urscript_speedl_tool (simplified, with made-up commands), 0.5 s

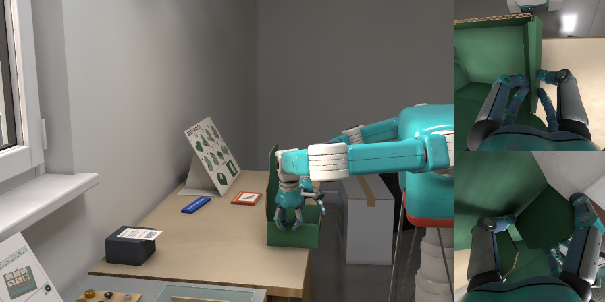R 246 621 1840, -15 71 -69, -16 -70 -69, 63, tips 0 -37 123, 78 0 119, 0 40 123, -94 0 110. L 187 585 1634, 6 98 20, 52 15 -84, 16, tips 0 22 122, 8 0 120, 0 -7 119, -26 0 123. Base. Camera 1410, 0 21 98, 100 1 0

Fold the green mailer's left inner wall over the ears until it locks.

right: speedl(in_tool([0.000, 0.000, 0.000, 0.00, 0.00, 0.00]), a=5)
right: rq_move(118)
right: set_thumb([0.000, 0.000, 0.000])
right: set_index([0.000, 0.000, 0.000])
right: set_middle([0.000, 0.000, 0.000])
right: set_ring([0.000, 0.000, 0.000])
left: speedl(in_tool([-0.001, 0.001, 0.001, -0.02, -0.02, 0.00]), a=5)
left: rq_move(213)
left: set_thumb([0.000, 0.008, 0.003])
left: set_index([0.011, 0.000, 0.003])
left: set_middle([0.000, -0.009, 0.003])
left: set_ring([-0.014, 0.000, 0.004])
set_base([0.000, 0.000, 0.000])
